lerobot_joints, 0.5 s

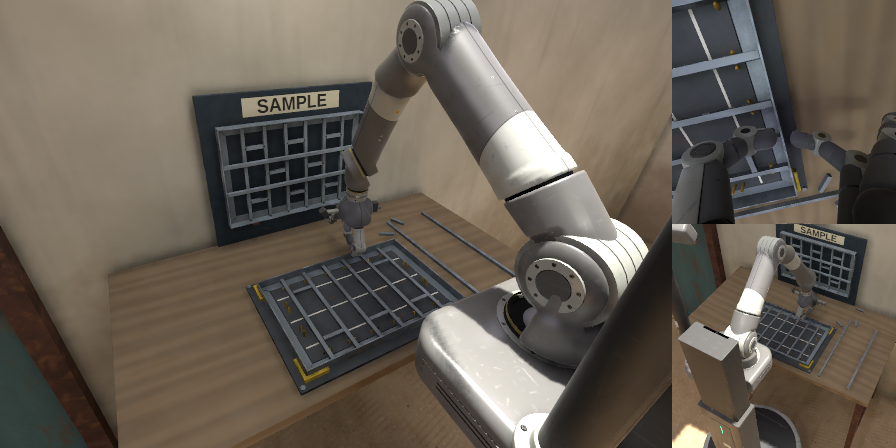R joints -6 46 -9 101 3 34 -6, 635 -14 53, 8 -2 -100, 97 -22 8, 15, tips 0 -21 158, 30 124 158, 0 18 160, -30 123 158. Torso joints 809. Base. Camera -110 457 680, 74 -41 -53, -47 -88 3
{"j1.pos": -6.2, "j2.pos": 46.2, "j3.pos": -9.3, "j4.pos": 100.9, "j5.pos": 3.2, "j6.pos": 33.9, "j7.pos": -5.8, "grip.pos": 10, "thumb_x.pos": 0.0, "thumb_y.pos": -20.6, "thumb_z.pos": 158.0, "index_x.pos": 30.3, "index_y.pos": 123.8, "index_z.pos": 157.9, "middle_x.pos": 0.0, "middle_y.pos": 17.9, "middle_z.pos": 159.7, "ring_x.pos": -30.3, "ring_y.pos": 123.2, "ring_z.pos": 158.4, "t1.pos": 808.7, "forward.pos": 0.0, "left.pos": 0.0, "turn_left.pos": 0.0}

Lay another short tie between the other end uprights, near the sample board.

{"j1.pos": 4.5, "j2.pos": 54.4, "j3.pos": -11.5, "j4.pos": 83.7, "j5.pos": 0.7, "j6.pos": 48.5, "j7.pos": -10.9, "grip.pos": 10, "thumb_x.pos": 0.0, "thumb_y.pos": -20.8, "thumb_z.pos": 158.1, "index_x.pos": 30.3, "index_y.pos": 124.8, "index_z.pos": 156.9, "middle_x.pos": 0.0, "middle_y.pos": 17.1, "middle_z.pos": 159.6, "ring_x.pos": -30.3, "ring_y.pos": 125.1, "ring_z.pos": 156.5, "t1.pos": 808.6, "forward.pos": -0.1, "left.pos": 0.0, "turn_left.pos": 0.0}
